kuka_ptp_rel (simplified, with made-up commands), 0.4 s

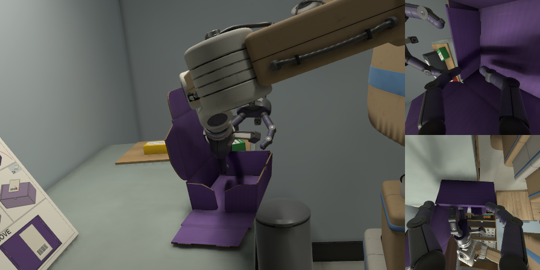R joints 96 44 -119 103 -22 21 -27, 392 -115 75, 0 74 -67, -100 -1 -1, 98, tips 0 -81 142, 0 33 146. L joints 78 18 -93 86 -36 -1 65, 438 -51 57, 14 -71 -69, 0 70 -72, 35, tips 0 22 146, 0 -30 147. Torso joints 443. Base. Camera 175 809 344, 34 -91 -24, -94 -32 -11

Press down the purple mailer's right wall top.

R: PTP_REL {A1 3.56, A2 -2.11, A3 0.51, A4 1.58, A5 -4.35, A6 -1.97, A7 3.74}
R: GRIP(91.9)
R: SET_index({index_x 0.0, index_y -4.2, index_z 0.1})
L: GRIP(20.3)
